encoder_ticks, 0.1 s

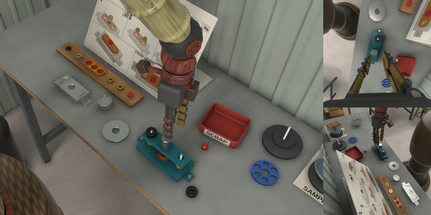R joints -3 8 37 102 -1 33 60, 516 23 141, 1 -1 -100, 83 55 0, 36. Torso joints 260. Camera 176 -401 867, 37 52 -77, 84 -54 4
2016,2140,2464,3208,2042,2422,2729,36,260

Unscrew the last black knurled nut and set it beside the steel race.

1995,2126,2465,3222,2050,2422,3048,36,260
